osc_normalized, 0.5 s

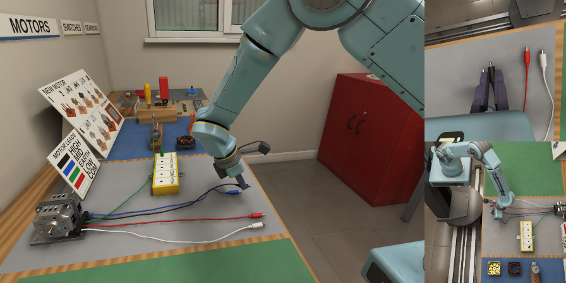R 364 -343 860, -45 -1 -89, -4 100 1, 10. Camera 537 134 1231, -16 -88 -44, -98 18 1

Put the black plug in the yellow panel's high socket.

[0.335, -0.207, 0.182, 0.056, -0.571, 0.041, 1.00]
